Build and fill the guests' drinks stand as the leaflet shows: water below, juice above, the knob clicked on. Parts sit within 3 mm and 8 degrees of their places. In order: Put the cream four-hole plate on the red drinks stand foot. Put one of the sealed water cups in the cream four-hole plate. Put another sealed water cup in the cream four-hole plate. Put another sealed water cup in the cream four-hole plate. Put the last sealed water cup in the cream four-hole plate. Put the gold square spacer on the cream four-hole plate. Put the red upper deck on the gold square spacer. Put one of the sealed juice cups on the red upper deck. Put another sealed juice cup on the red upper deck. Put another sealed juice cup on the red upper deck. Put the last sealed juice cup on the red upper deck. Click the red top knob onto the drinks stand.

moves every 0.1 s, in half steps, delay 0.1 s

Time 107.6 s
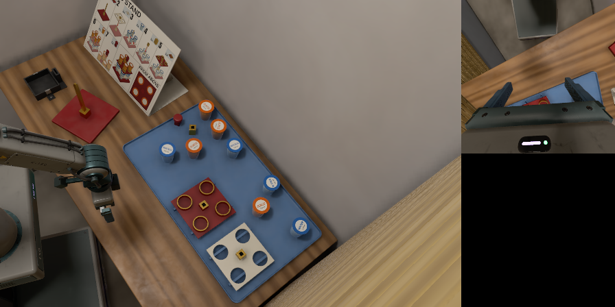C562 R447778356500600500473500596110e380665338

hold
B503500506
B510500520
B519501539
B526501555
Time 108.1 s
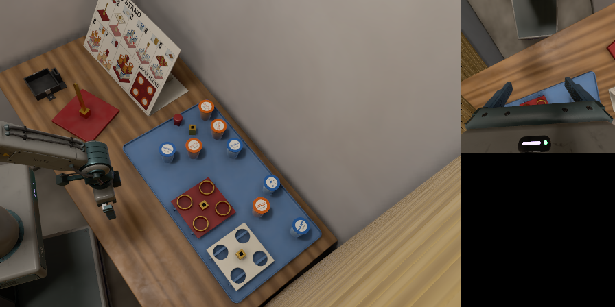C562 R449778359500600500470500595110e382665339

R501500503 B530502562
B530502562
R499500502 B526501554
B519501538
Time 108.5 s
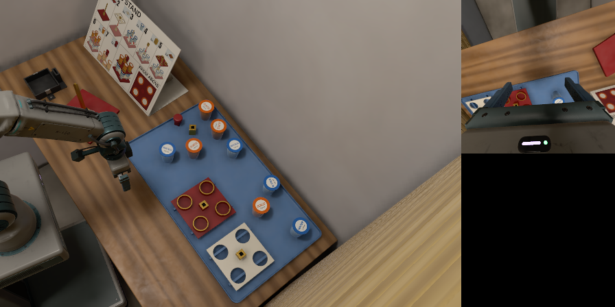C562 R454778381500600500453500588110e391665348

B510500519
R499500497
hold
R501500498
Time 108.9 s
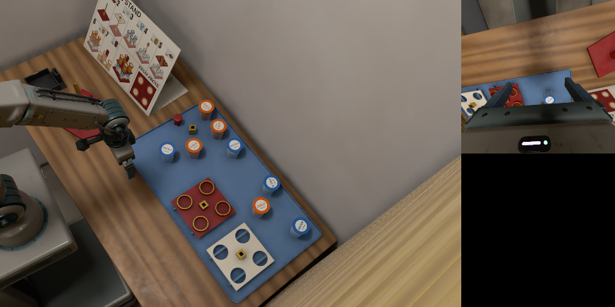C562 R454778387500600500449500586110e394665353

hold
hold
hold
R516508491499490502460
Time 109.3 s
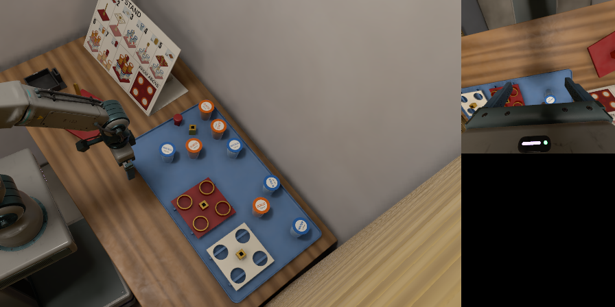C562 R454778387500600500449500586110e394665352

R536516479495480504460
R556526467493470508460
R570532458493460510472
R581536451490456510500
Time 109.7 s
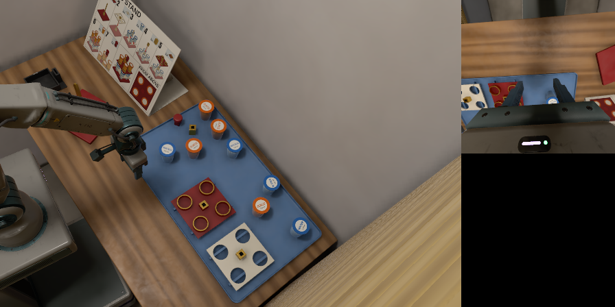C562 R463782382496600497435500576048e401666355

R587538449488454509500
R588540450486452509500
R588540447487450507500
R589538448486452504500
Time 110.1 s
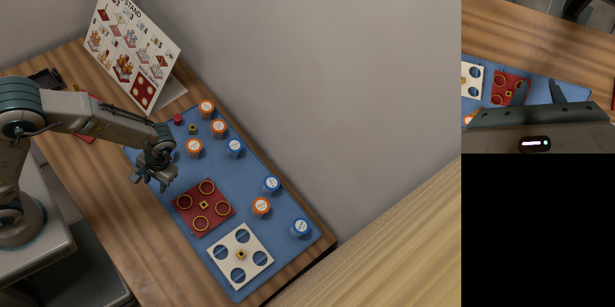C562 R481790371491599486413499550044e420673361

R589538448486452504500
R591538449485452503500
R592538447486452501500
R592538447485452499500
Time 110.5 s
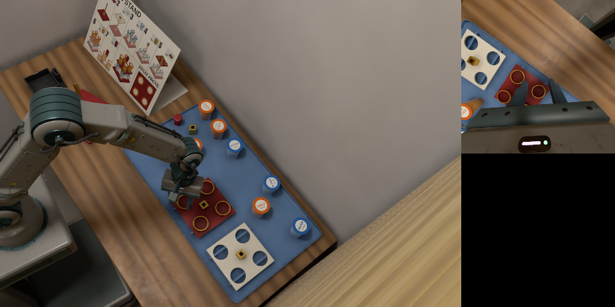C562 R499799359494596474402499517044e436682362

R593538450485450499500
R594536453484450496500
R595536451485452494500
R595536451485452494500
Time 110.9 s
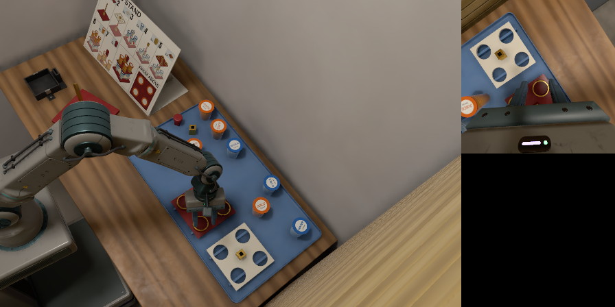C562 R519807348506593464402499482044e448692362

R595536451486452492500
R589534457489454492500
R579530463490460493500
R561522471492470493500
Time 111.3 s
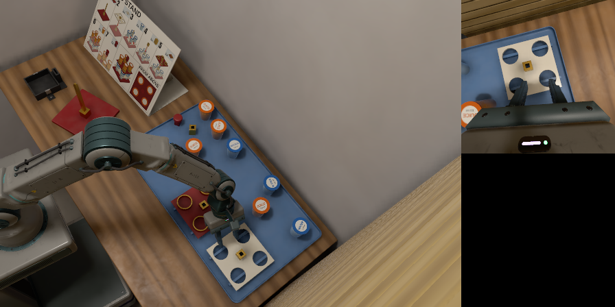C562 R537814338522589460413499451044e458702360

R542514482494478494500
R523504492
R510500499499496497500
hold
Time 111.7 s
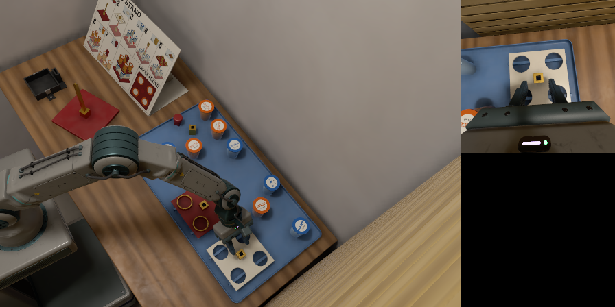C562 R545817334529587460420499440044e462707358

hold
hold
hold
R506508489
R513518480501500498500
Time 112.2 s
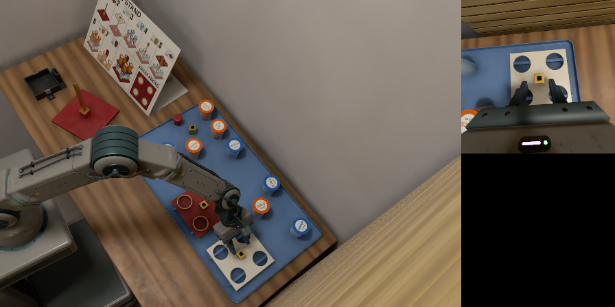C562 R545817334530587460420500440044e462707358

R513530480
R507534488
R502532496
R501524498
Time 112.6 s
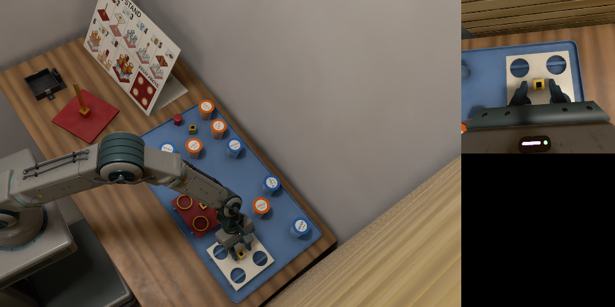C562 R547823331530587460420500440044e465711357

R500514500
hold
hold
hold
R500500500500500500460
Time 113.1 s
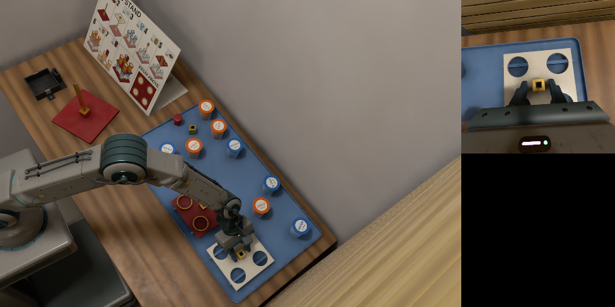C562 R547826331530587460420500440044e466714357

R500500500500500500460
R500500500500500500476
hold
R500488500
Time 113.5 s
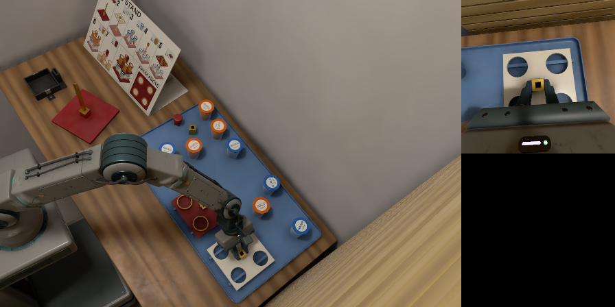C562 R547826331530587460420500440024e466714357

R498466499
R488444509500498500500
R469434529
R448438549500496500500
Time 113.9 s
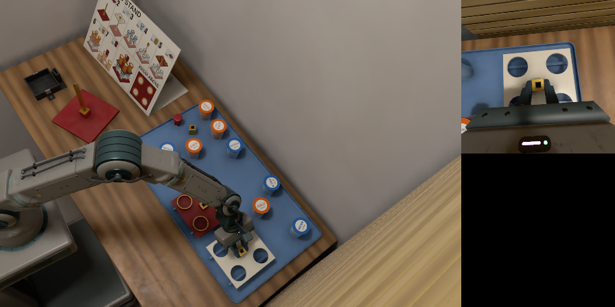C562 R546818332531587461421500439024e463709356

R431454565499494502500
R421468571499494502500
R418472572499494502500
R418472572500494500500
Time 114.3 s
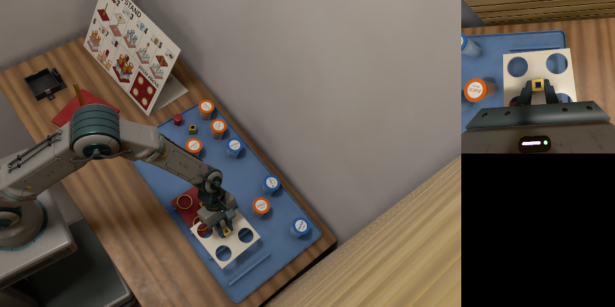C562 R531809346532587462423500436024e452696364

R420470573500494500500
R420472573500494500500
R419472574499494502500
R419472574499494502500
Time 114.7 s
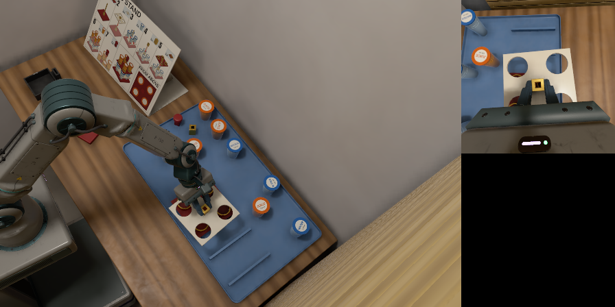C562 R515803361534586463426501433024e439686371

R420472573500494500500
R420472573500492500500
R418472572499492502500
R420472573499494502500
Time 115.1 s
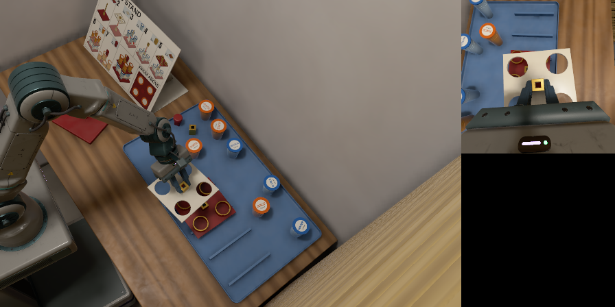C562 R498797377536586465430500429024e426679375

R420472573500494500500
R420470573500494500500
R420470573500494500500
R420472573500494500500
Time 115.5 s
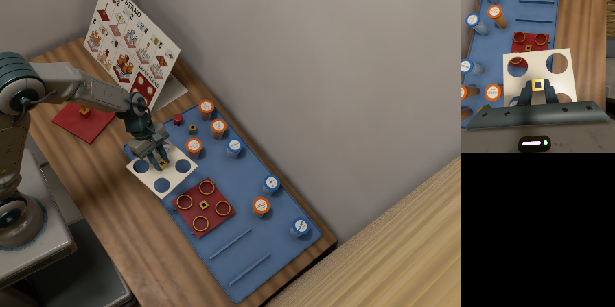C562 R481791392538586466433500426024e414674376

R420472573499494502500
R420472573501494503500
R422472574502494501500
R420472573500494500500
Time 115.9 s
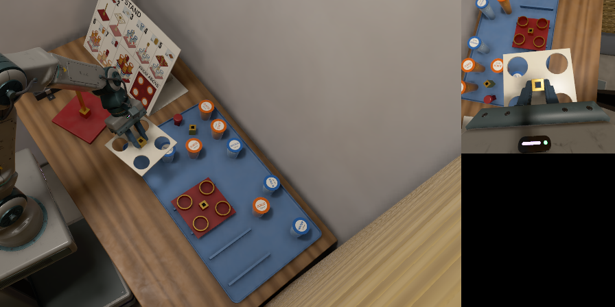C562 R464785408539587468437500423024e406672376

R420472573500494500500
R420472573500492500500
R420470573500492500500
R420472573500494500500
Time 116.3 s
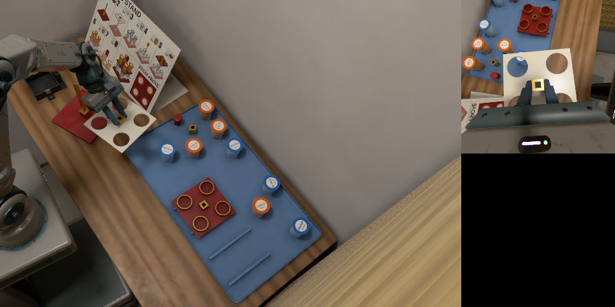C562 R448779423541586470441500419024e400671378

R422472574500494500500
R422472574499494502500
R420472573500494500500
R420472573500494500500
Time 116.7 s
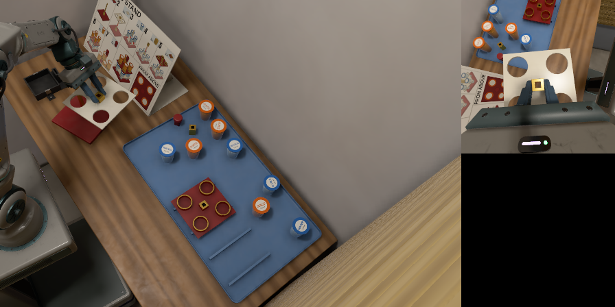C562 R431773439541587472444500417024e396672383

R418472572500492500500
R425488567e477518542
R437516557502494501500
R455538542
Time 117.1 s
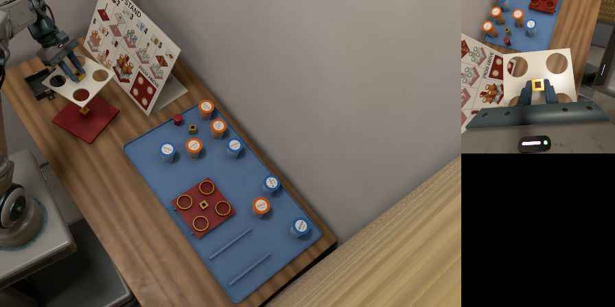C562 R415769454543586474448500415024e392676390

R477542522
R494530506
R500516500
hold
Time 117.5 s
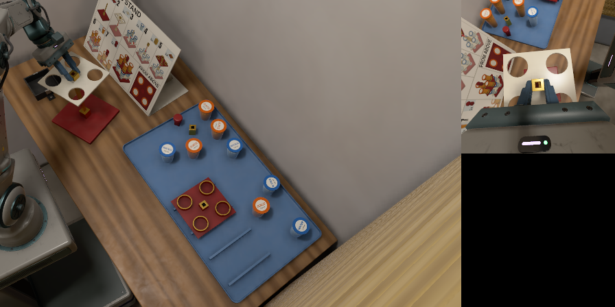C562 R410776458543587475449500414024e391680398

hold
hold
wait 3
R501502498
R499506497
